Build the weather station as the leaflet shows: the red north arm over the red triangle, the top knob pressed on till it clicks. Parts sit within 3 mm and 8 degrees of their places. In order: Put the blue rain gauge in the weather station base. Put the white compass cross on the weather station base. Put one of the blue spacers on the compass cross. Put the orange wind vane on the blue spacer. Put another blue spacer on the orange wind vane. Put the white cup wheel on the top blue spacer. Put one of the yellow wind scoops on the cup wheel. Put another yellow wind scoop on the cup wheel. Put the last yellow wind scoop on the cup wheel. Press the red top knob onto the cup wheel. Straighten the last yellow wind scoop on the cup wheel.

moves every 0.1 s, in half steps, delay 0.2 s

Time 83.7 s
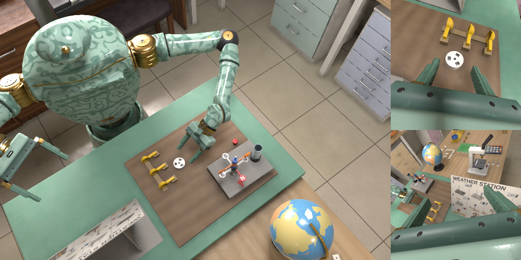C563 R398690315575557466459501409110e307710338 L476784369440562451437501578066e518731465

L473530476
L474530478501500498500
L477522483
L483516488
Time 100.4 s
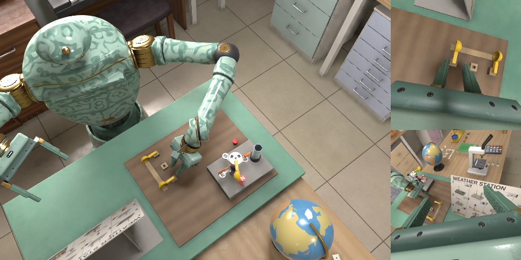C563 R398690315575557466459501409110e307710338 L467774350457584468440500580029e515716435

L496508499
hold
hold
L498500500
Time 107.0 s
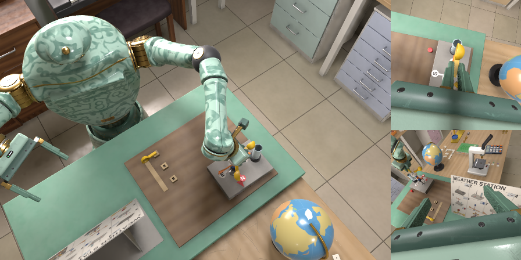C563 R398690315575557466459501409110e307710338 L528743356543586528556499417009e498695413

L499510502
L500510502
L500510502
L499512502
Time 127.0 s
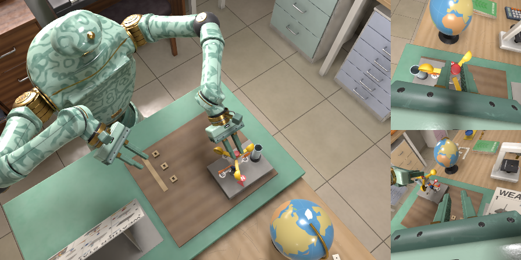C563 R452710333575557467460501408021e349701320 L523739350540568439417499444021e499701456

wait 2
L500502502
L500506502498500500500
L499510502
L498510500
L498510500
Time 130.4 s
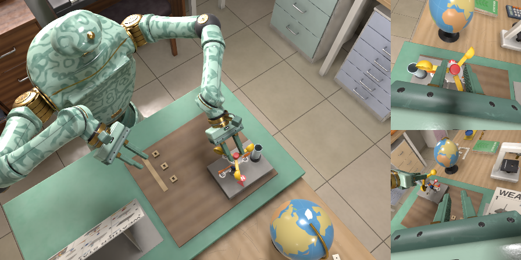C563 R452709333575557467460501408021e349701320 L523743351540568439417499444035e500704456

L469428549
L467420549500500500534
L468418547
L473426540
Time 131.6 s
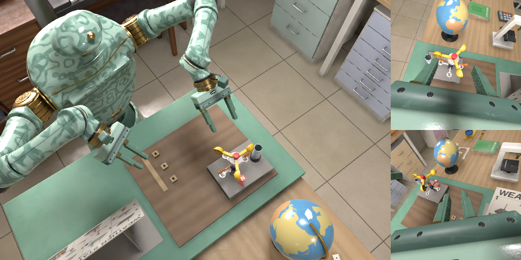C563 R452710333575557467460501408021e349701320 L512717367540568439417499444070e496689473

L491560471508456506500
L491562473508450506469
L492558477508452506500
L493550479506460507500
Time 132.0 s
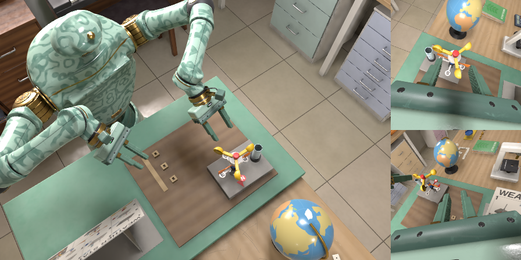C563 R452710333575557467460501409021e349701320 L511727363550572452432498426042e494688463

L494538483503472505500
L497532488501482504500
L502522491
L505516495500498500500
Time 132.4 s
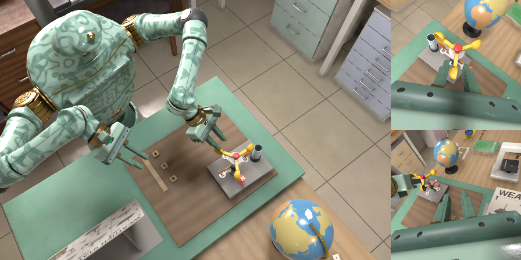C563 R452710333575557467460501409021e349701320 L509737358557576469454499411028e488689448

hold
L500500500
hold
hold
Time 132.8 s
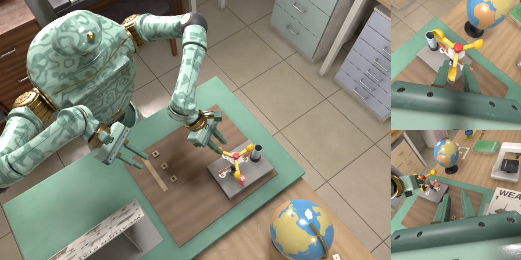C563 R452710333575557467460501408021e349701320 L510740357557577471456499410028e488691445

L509512496
L518524491
L522530490
L520526491
L513520493
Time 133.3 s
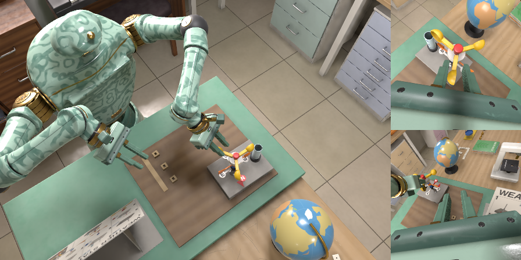C563 R452710333575557467460501408021e349701320 L513743356557577470456499410028e488693444

L509512496
L504508499
hold
hold
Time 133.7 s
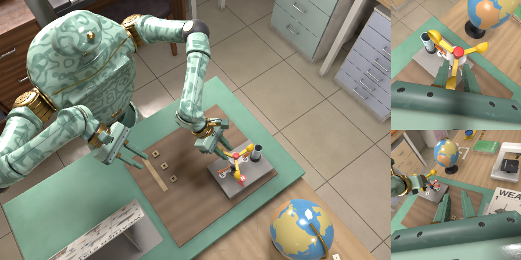C563 R452709333575557467460501408021e349701320 L516747355557576471456499410028e489696442

L500496500502500500472
hold
hold
hold
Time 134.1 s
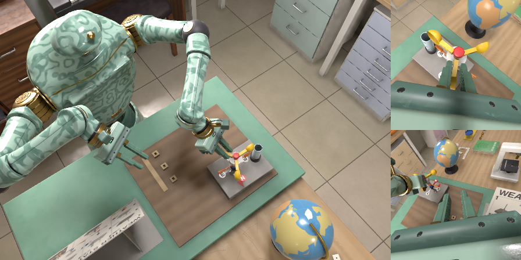C563 R452709333575557467460501408021e349701320 L516747354557577471456499410010e489696442

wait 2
L499500502498502500500
L499500502498504500500
L499500502500504500500
hold
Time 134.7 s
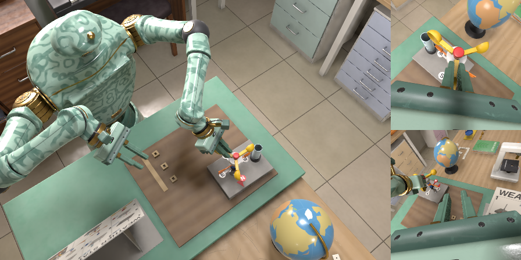C563 R452710333575557467460501408021e349701320 L516747355557577470455499411009e489696442

hold
L498498500500500500513
hold
hold
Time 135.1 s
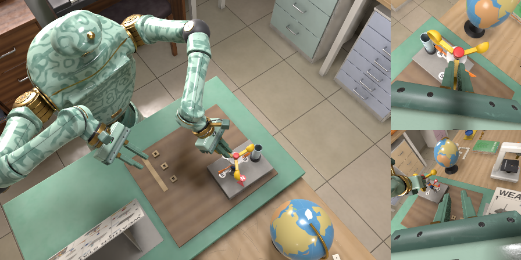C563 R452710333575557467460501408021e349701320 L516747355557576470454499411010e490697443

hold
L497496503
L484478510
L469454518500500500532e485460516
L458430523e480450519
L455416526500500500540e477446522
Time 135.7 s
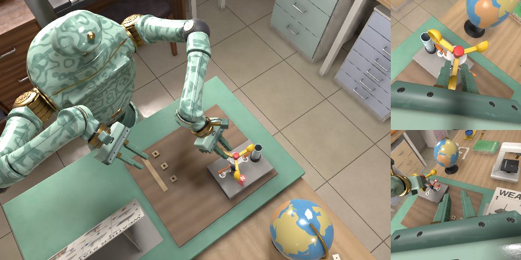C563 R452710333575557467460501408021e349701320 L515746355557576470454499411022e490695444

L454412524e475448523
L458416523e474454519
L465430517
L476448512
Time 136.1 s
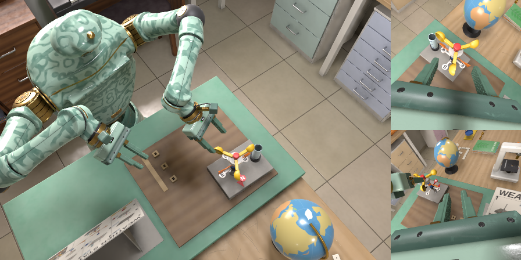C563 R452709333575557467460501408021e349701320 L506730360557576469453499412070e485684449

L487472507
hold
hold
L500498500
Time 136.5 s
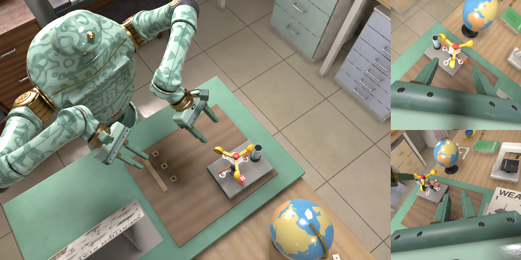C563 R452710333575557467460501408021e349701320 L500719363557576469453499412070e481679451

hold
hold
hold
hold
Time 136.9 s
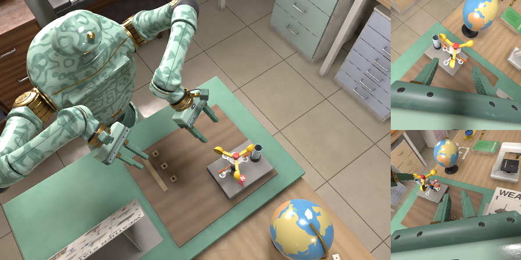C563 R452710333575557467460501408021e349701320 L500719363556577469453499412070e481679451

hold
hold
hold
hold
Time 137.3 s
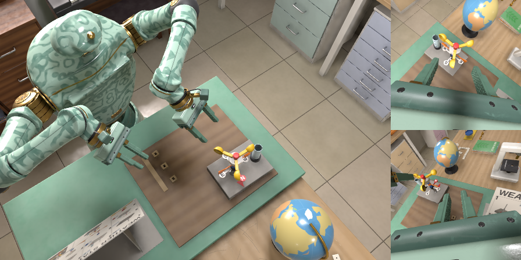C563 R452710333575557467460501408021e349701320 L500719363557577469453499412070e481679451

hold
hold
hold
hold
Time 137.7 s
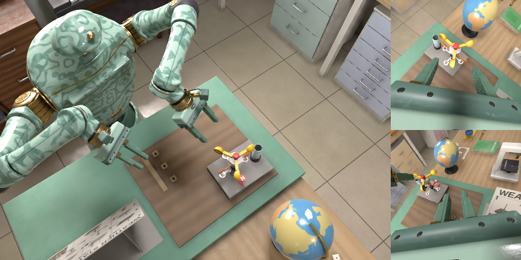C563 R452710333575557467460501408021e349701320 L500719363557577469453499412070e481679451

done
